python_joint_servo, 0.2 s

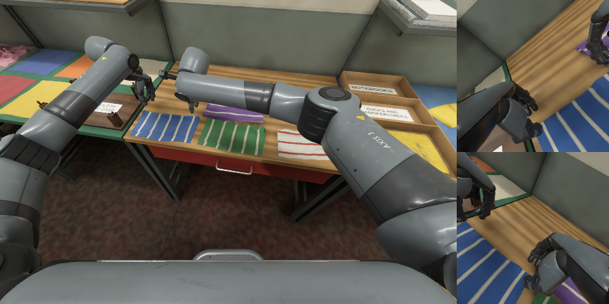R joints 80 15 -76 67 57 -67 79, 661 140 852, -15 17 -97, 99 -2 -15, 27, tips 17 25 123, 25 68 125, 6 69 124, -13 40 67. L joints 51 50 -36 73 61 -74 12, 702 328 850, -20 4 -98, -96 17 20, 24, tips 16 -26 124, 25 -67 125, 6 -67 125, -13 -40 66. Torso joints 561. Base. Head 0 55. Camera 122 1 1305, 57 0 -82, 0 -100 0
right.servo_j([1.405, 0.257, -1.320, 1.171, 0.993, -1.168, 1.372])
right.gripper.move(0.027)
right.move_thumb(0.017, 0.025, 0.123)
right.move_index(0.025, 0.068, 0.125)
right.move_middle(0.006, 0.069, 0.124)
right.move_ring(-0.013, 0.040, 0.067)
left.servo_j([0.887, 0.881, -0.635, 1.273, 1.058, -1.284, 0.214])
left.gripper.move(0.024)
left.move_thumb(0.016, -0.026, 0.124)
left.move_index(0.025, -0.067, 0.125)
left.move_middle(0.006, -0.067, 0.125)
left.move_ring(-0.013, -0.040, 0.066)
torso.move(0.561)
base.move(0.000, 0.000, 0.000)
head.move(-0.001, 0.959)

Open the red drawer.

right.servo_j([1.395, 0.381, -1.340, 1.359, 0.931, -1.184, 1.340])
right.gripper.move(0.032)
right.move_thumb(0.017, 0.023, 0.123)
right.move_index(0.025, 0.071, 0.125)
right.move_middle(0.006, 0.071, 0.124)
left.servo_j([0.734, 0.982, -0.564, 1.532, 1.019, -1.186, 0.300])
left.gripper.move(0.029)
left.move_thumb(0.016, -0.024, 0.124)
left.move_index(0.025, -0.070, 0.125)
left.move_middle(0.006, -0.070, 0.125)
